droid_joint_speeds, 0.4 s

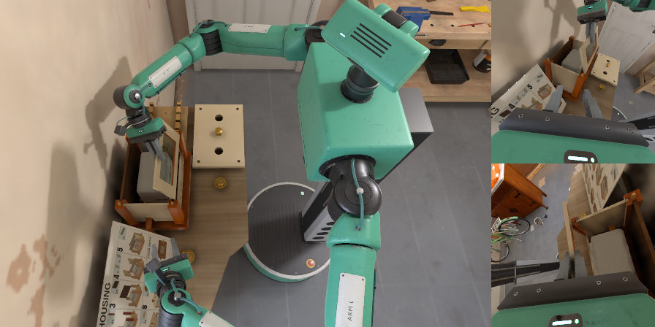R joints 71 25 -72 83 -71 80 -29, 590 9 327, -33 57 -75, 91 0 -41, 7. L joints 83 79 -94 110 -42 44 -69, 546 305 367, 27 -80 -53, -95 -32 0, 40. Torso joints 859. Base. Camera 372 506 1283, -6 -44 -90, -100 3 5

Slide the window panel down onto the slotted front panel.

[0.00, 0.00, -0.01, 0.01, -0.07, -0.05, -0.03, 1.00, 0.00, 0.00, 0.00, 0.00, 0.00, 0.00, 0.00, 0.63, 0.000, 0.000, 0.000, 0.000]
